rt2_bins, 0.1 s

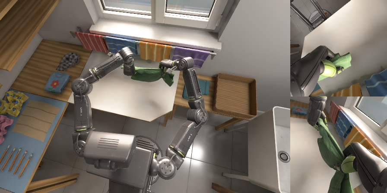R 594 -83 1057, -17 24 -96, 64 77 8, 0, tips 14 36 126, 19 51 126, 5 52 126, -12 46 120, -28 53 109. L 599 141 1048, 68 10 -73, 73 -2 68, 0, tips 16 -37 125, 21 -54 126, 5 -50 127, -12 -47 122, -28 -49 109. Base. Camera 80 -161 1887, 36 16 -92, 24 -97 -7

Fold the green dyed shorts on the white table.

0 129 127 127 126 129 137 255 128 128 128 128 128 128 128 128 128 128 128 128 128 128 128 128 127 127 128 128 128 255 128 128 128 128 128 128 128 128 128 128 128 128 128 128 128 128 128 128
